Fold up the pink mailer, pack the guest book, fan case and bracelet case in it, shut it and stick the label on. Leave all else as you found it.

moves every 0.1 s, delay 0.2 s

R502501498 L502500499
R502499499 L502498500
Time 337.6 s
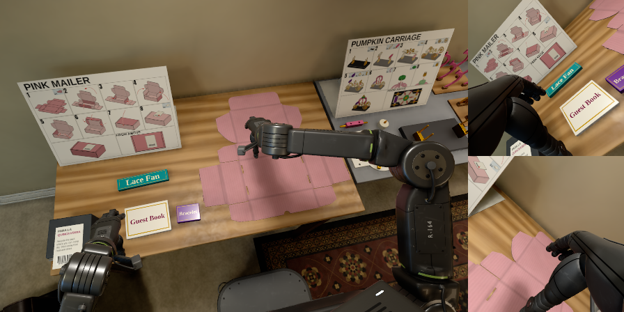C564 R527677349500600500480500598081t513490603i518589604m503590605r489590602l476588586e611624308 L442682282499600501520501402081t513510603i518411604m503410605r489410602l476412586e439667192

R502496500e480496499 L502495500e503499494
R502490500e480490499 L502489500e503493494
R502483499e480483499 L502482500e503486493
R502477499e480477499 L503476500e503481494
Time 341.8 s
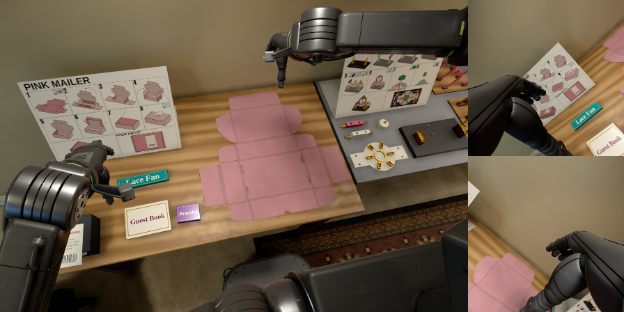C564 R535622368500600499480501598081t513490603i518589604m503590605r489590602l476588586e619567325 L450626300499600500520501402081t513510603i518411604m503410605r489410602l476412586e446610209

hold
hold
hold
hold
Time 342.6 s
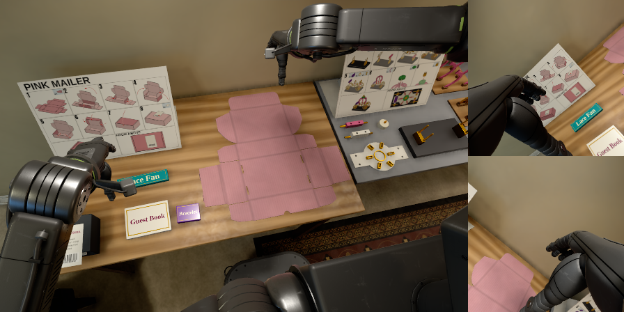C564 R535621370500600499480501598081t513490603i518589604m503590605r489590602l476588586e620567328 L450626302499600500520501402081t513510603i518411604m503410605r489410602l476412586e447610211

hold
hold
R503501499 L503500500
L502500498i499500500m500511500r500504501
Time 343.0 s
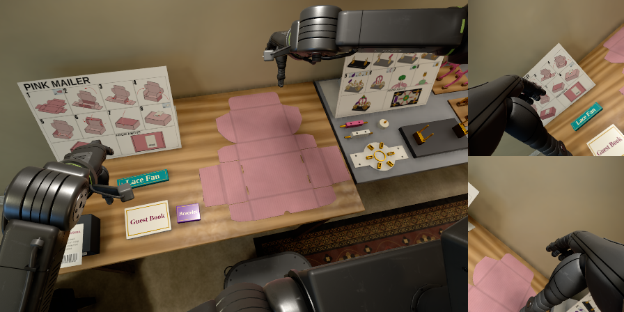C564 R534621368500600500480500598081t513490603i518589604m503590605r489590602l476588586e619567328 L449626300499600501520501402081t513510603i518411604m503410605r489410602l476412586e447611211

Li497500500m500533492r500524499l501513505
Li496500500m501547473r501550481l504539502
Li496500500m502538461r502549459l506553481
Lm502518467r502528457l505538461
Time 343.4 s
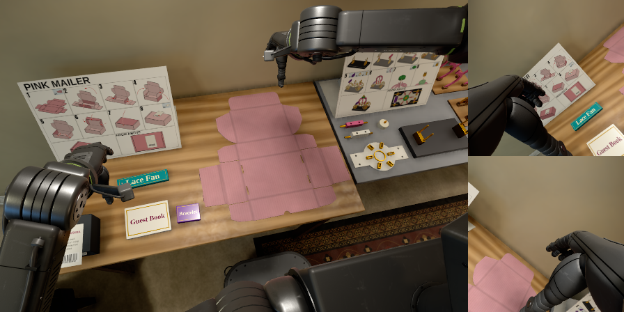C564 R535621368500600500480500598081t513490603i518589604m503590605r489590602l476588586e619567328 L449626301499600501520501402080t513510603i516411604m503426604r489419603l477415588e448611210

Lr501507476l502515466
Ll500499483
Lr500500498l500499495
hold
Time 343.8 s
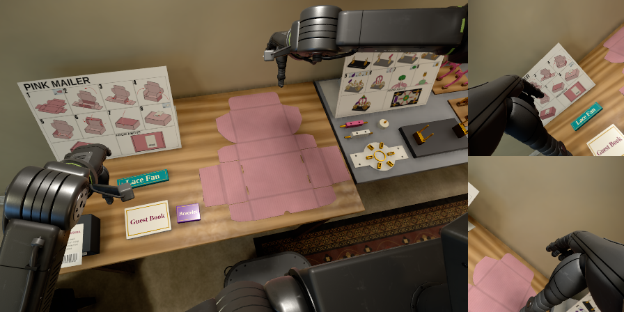C564 R535621368500600500480500598081t513490603i518589604m503590605r489590602l476588586e619567328 L449626301499600501520501402060t513511603i513412604m505463563r491467559l482468554e448611211

Ri499500500m500489500r500496501 Lr500499497l500500498
Ri497500500m500467492r500476499l501487505 Lr500500499
Ri496500500m501453473r501450481l504461502 Lr500500499
Ri496500500m502462461r502451459l506447481 Lr500500499
Rm502482467r502473457l505462461
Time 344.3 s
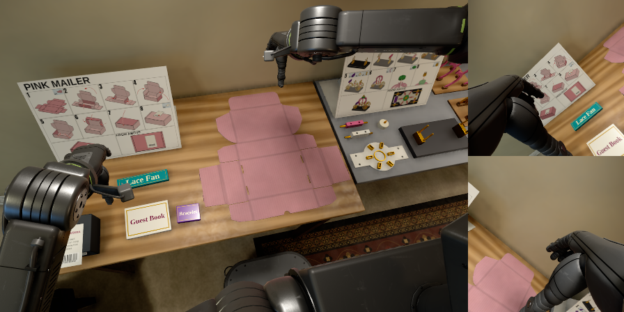C564 R534621368500600500480500598081t513490603i517589604m503582605r489587603l476587586e619567328 L449626300499600501520501402060t513511603i513412604m506463563r491466556l482467551e448611210

Rm501495483l502485465
Rl500500482
Rl500500496
R502501499r500500499l501500498
